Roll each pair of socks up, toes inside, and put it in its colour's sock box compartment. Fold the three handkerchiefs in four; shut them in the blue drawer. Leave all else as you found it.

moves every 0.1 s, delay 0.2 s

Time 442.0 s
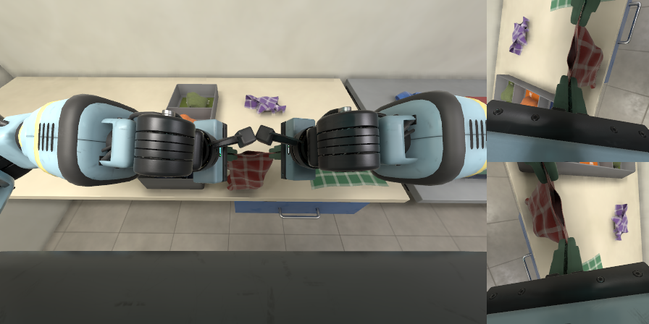C554 R518584318473579555502444582002e610548287 L495584315535578552498556417002e399552295 E500554

R499470502490500500500 L500470502490500500500
R500476502492500500500 L500475502492500500500
R500483501494500500500 L500482501494500500500
R500491501 L500491500496500500500
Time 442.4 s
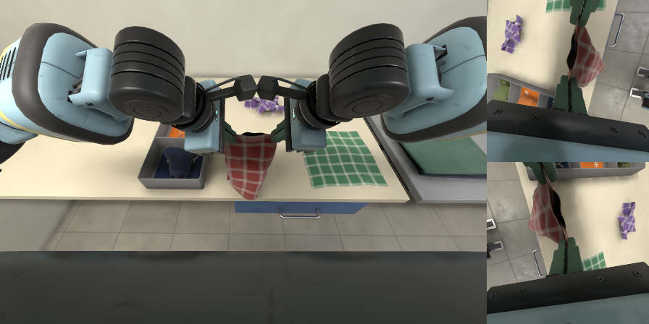C554 R518569319473587541502458591002e608538288 L494570316535586538498541409002e401542297 E500554

R500497501499500500500
hold
hold
hold
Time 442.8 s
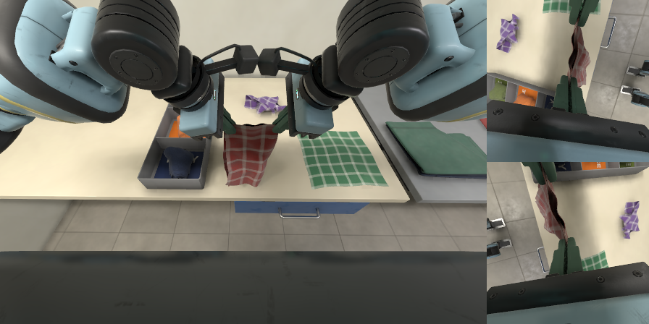C554 R518566320473589537502462593002e607537289 L494566317535588534498537407002e401541297 E500554

hold
hold
hold
hold
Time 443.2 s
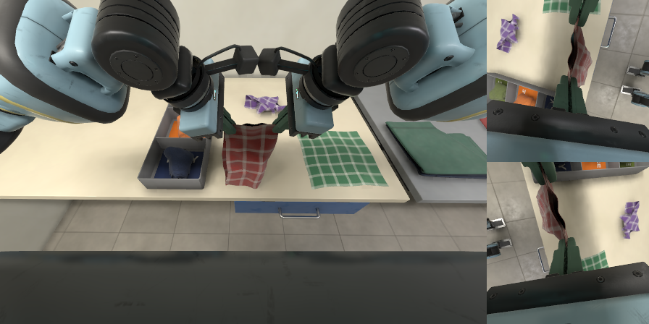C554 R518566320473589537502462593002e607537289 L494566317535587534498537407002e401541297 E500554

hold
hold
hold
hold
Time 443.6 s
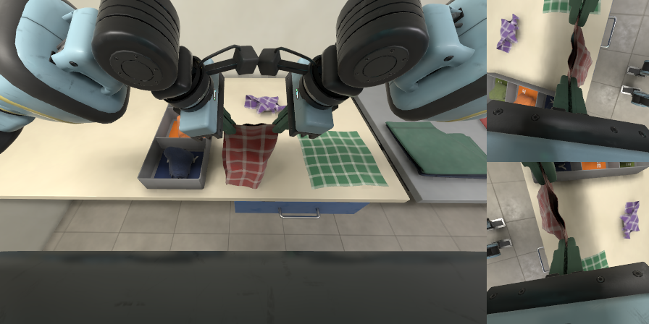C554 R518566320473589537502462593002e607537289 L494566317535587534498537407002e401541297 E500554

hold
hold
hold
hold
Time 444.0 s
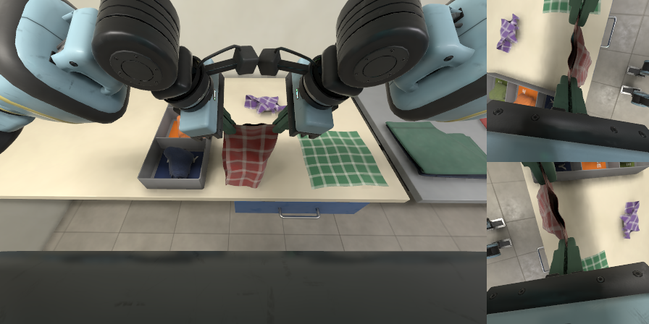C554 R518566320473589537502462593002e607537289 L494566317535587534498537407002e401541297 E500554

hold
hold
hold
R499501491 L498500492
R497502481499500500500 L497501482
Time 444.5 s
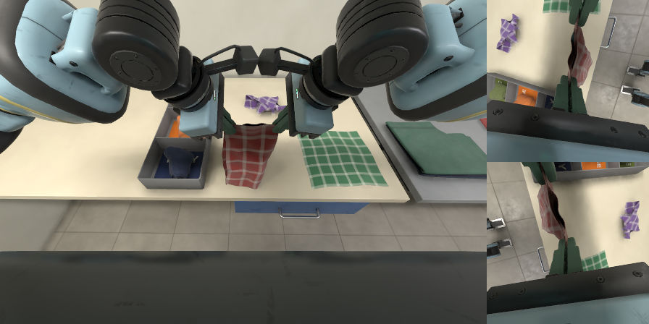C554 R518566320473589537502462593002e607537289 L494566317535587534498537407002e401541297 E500554

R495504473498500500500 L495504473499500499500
R493506470e496496502 L493508470498500500500
R493509475498499499500 L492511476498499500500
R493513482497499499500 L493513483498499500500
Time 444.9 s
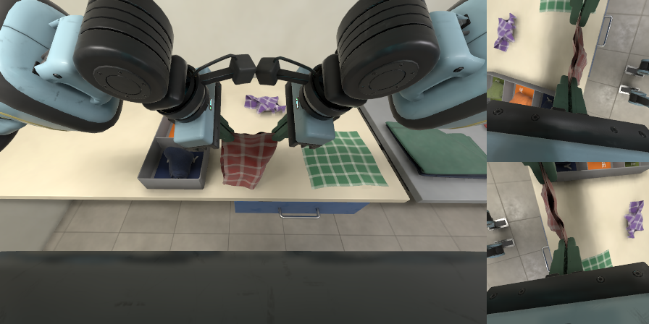C554 R516568311473589536502464593002e606536289 L493567308535587534498536407002e399542296 E500554

R492520491 L493520492
R492524499 L493525499e488513493
R493524505500500501500 L493525505
R495520509 L495519510
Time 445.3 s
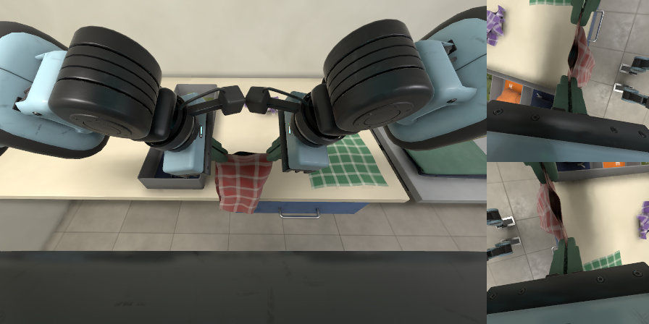C554 R513574305473591533501466594002e603540291 L489575302535588532499535406002e395546294 E500554

R498515516501500500500 L497514517501500500500
R499509523 L499510522
R500507528501500500500 L499507528501500500500
R500506531 L500505532502500500500
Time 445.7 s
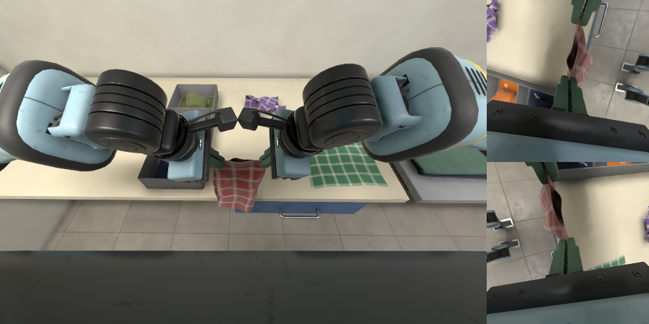C554 R512582310473590534501465594002e603545292 L488582308535588533499535406002e393551292 E500554

R501506533502500500500 L501505534
R501506533 L501506533
R501507531502500500500 L500507531501500500500
R500509529 L500509529502500500500
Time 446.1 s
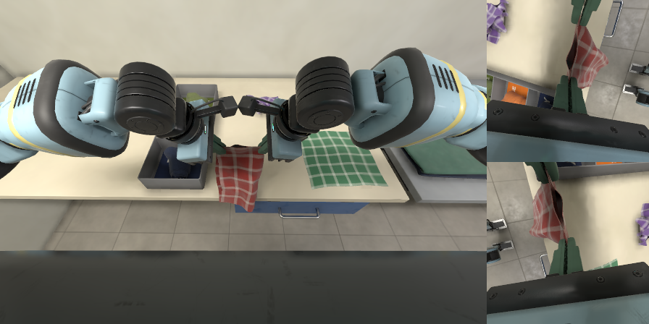C554 R512585324473590535501464593002e602547292 L488585321535587534499537407002e394553292 E500554

R500511527502500500500e496503502 L500511527503500500500
R500513526502500500500 L500513526
R500514526503500500500 L499514526502500500500e504504502
R500516525 L500515525503500500500e504504502
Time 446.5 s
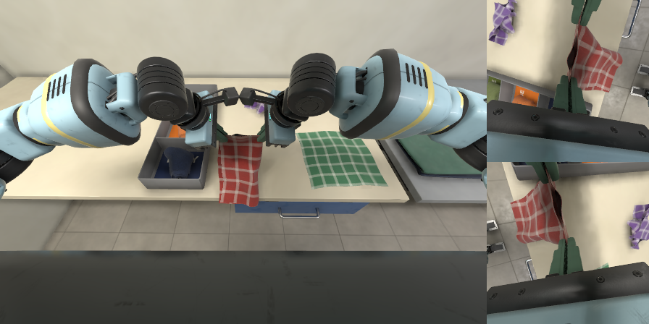C554 R512589336473589537501462592002e600549293 L488589334535586536498539408002e396555293 E500554

R500517524502501501500 L500516524503499500500
R500517522503501501500 L500518522502499500500
R500520521503500500500 L499519522502500500500
R500520520503500500500 L500520520503500500500
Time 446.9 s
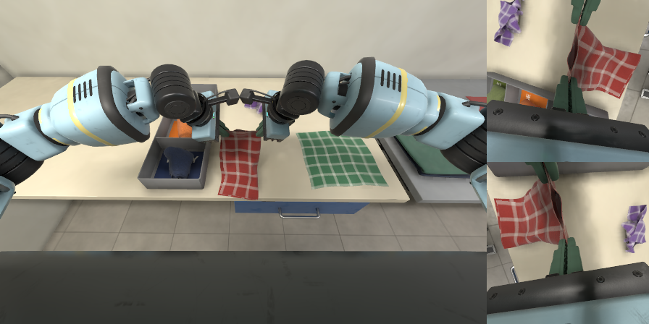C554 R512596347473588540502459591002e597553294 L489596344535585539499542409002e398557294 E500554

R500522519502500500500 L500522519503500500500
R500523518502500500500 L499524518503500500500
R500524516502500500500 L499523517
R500525514503500500500 L500525514502500500500
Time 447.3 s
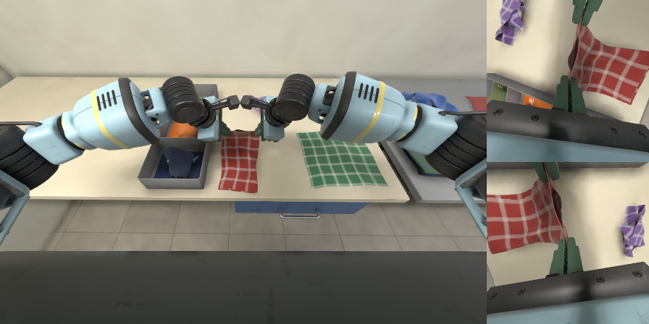C554 R513605355473586543501456590002e594558294 L489605353535584542499545411002e401562294 E500554

R500525512e494510500 L500525512
R500526510e493509500 L500526510
R500527509 L500526510
R500527508 L499527508
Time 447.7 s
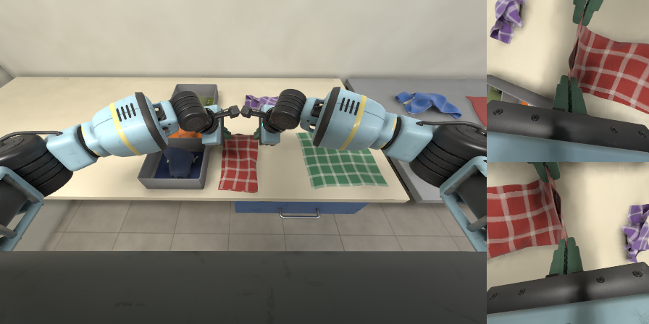C554 R513614361473585545501453588002e592561294 L489615358535583544499547412002e403566294 E500554

R500523506 L499523506
R500516503 L500516504
R500508501 L500508502
hold
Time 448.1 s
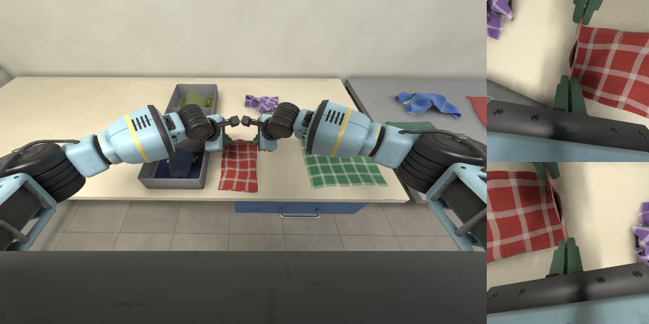C554 R513626364473585545501453588002e588567294 L489626362535583544499547412002e407572293 E500554

hold
R500500500
hold
R500499500
R500496499 L500496499501500500500
R500492499501500500500 L500492499
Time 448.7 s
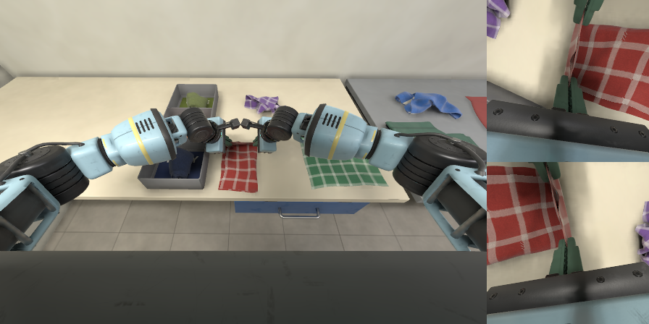C554 R513628365473585546501453588002e588568294 L489628362535583544499547412002e407572293 E500554

R500487497503500500500 L500487497502500500500e494492501
R500485496503501501500 L500485495502500500500
R500484493503501501500 L499484493503500500500
R500484492503500500500 L500484492503500500500
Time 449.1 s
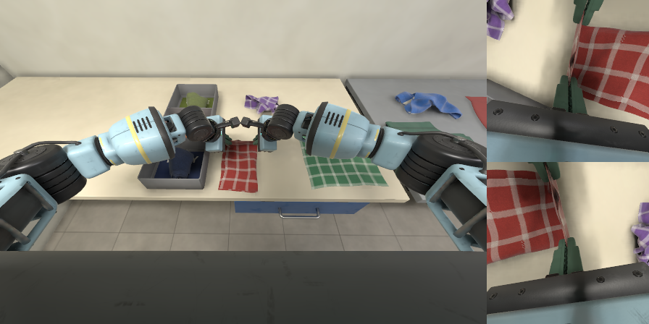C554 R513624364473584547501451587002e589567294 L489625361535582545499549413002e406571293 E500554

R499485489503499500500 L499485490503500500500
R499486488503500500500 L500486488503500500500
R500487486504500500500e509494498 L499488486504500500500
R499489485504500500500 L499490486504500500500
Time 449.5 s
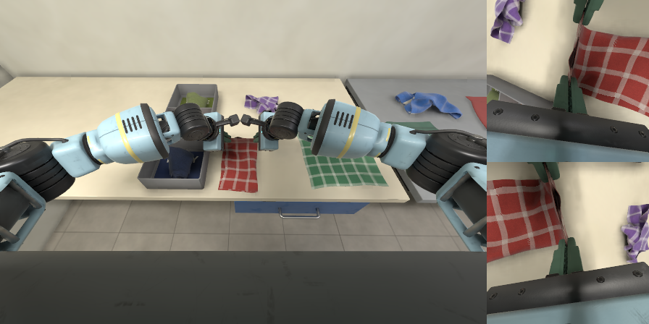C554 R512618360473582551502448585002e593565293 L488618358535580549499552415002e402568293 E500554

R499494485503500500500 L500494486503500500500
R499499485503500500500 L500498486504500500500
R500502485504500500500 L500501485504500500500
R500503484505500500500 L499504485504500500500
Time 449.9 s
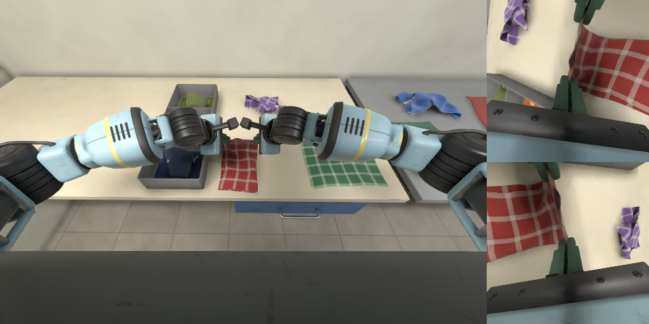C554 R512613353473578556502442582002e597564291 L488613351535577554499557418002e397569290 E500554

R499504484505500500500 L499505485505500500500
R499506484505500500500 L499507484505500500500
R499507484505500500500 L499507484505500500500
R499507485505500500500 L500507485505501500500
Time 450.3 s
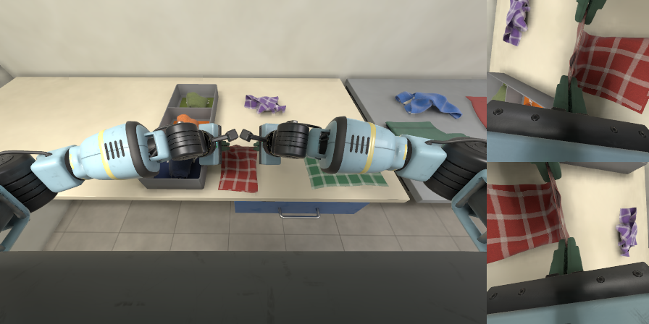C554 R512614347473575560502438578002e599566289 L488615346535573558499562422002e395571288 E500554

R500508486505500499500 L500508487505500500500
R500508487506500500500 L499509488506500500500
R499509487507500500500 L499510488507500500500
R499510487507500500500e500511495 L499510488507500501500
